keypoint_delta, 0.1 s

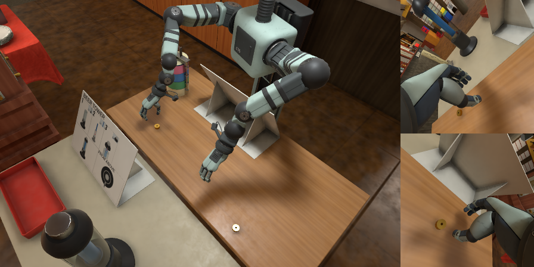R -207 899 845, 0 100 0, -86 0 -51, 49, tips 13 10 104, 20 71 106, 5 72 105, -8 34 54. L 52 835 502, -2 100 1, 68 1 73, 40, tips 13 -13 105, 18 -66 105, 4 -66 105, -11 -65 102. Base. Camera 979, 2 77 63, 100 -2 0

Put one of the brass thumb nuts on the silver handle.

R515522489506501500495501502t500496500i500499500m500500500r500500501 L500500500497500497503500503t500500500i500500500m500500500r500500500 B500500500
